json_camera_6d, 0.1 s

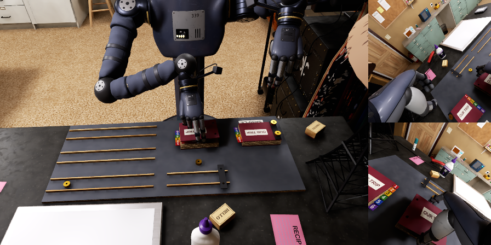R 52 24 968, 13 75 64, 6 64 -76, 87, tips 15 -4 125, 24 99 126, 6 97 125, -10 43 56, -22 42 51. L 247 -124 778, 4 74 68, 23 -66 71, 26, tips 15 -26 124, 24 -67 125, 7 -67 125, -10 -41 66, -21 -39 60. Base. Camera 1491, -4 -74 -68
{"right": {"position": [0.052, 0.024, 0.968], "rotation": [0.989, -0.143, -0.036, 0.065, 0.642, -0.764], "gripper": 0.087, "thumb": [0.015, -0.004, 0.125], "index": [0.024, 0.099, 0.126], "middle": [0.006, 0.097, 0.125], "ring": [-0.010, 0.043, 0.056], "little": [-0.022, 0.042, 0.051]}, "left": {"position": [0.247, -0.124, 0.778], "rotation": [-0.973, -0.129, 0.192, 0.229, -0.665, 0.711], "gripper": 0.026, "thumb": [0.015, -0.026, 0.124], "index": [0.024, -0.067, 0.125], "middle": [0.007, -0.067, 0.125], "ring": [-0.010, -0.041, 0.066], "little": [-0.021, -0.039, 0.060]}, "base": [0.000, 0.000, 0.000]}

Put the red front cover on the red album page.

{"right": {"position": [0.052, 0.027, 0.971], "rotation": [0.989, -0.141, -0.035, 0.065, 0.641, -0.765], "gripper": 0.072, "thumb": [0.015, 0.004, 0.126], "index": [0.023, 0.097, 0.126], "middle": [0.006, 0.091, 0.125], "ring": [-0.010, 0.043, 0.056], "little": [-0.022, 0.042, 0.050]}, "left": {"position": [0.247, -0.124, 0.778], "rotation": [-0.973, -0.129, 0.192, 0.229, -0.665, 0.711], "gripper": 0.026, "thumb": [0.015, -0.027, 0.124], "index": [0.024, -0.068, 0.126], "middle": [0.007, -0.067, 0.125], "ring": [-0.010, -0.041, 0.066], "little": [-0.021, -0.039, 0.060]}, "base": [0.000, 0.000, 0.000]}
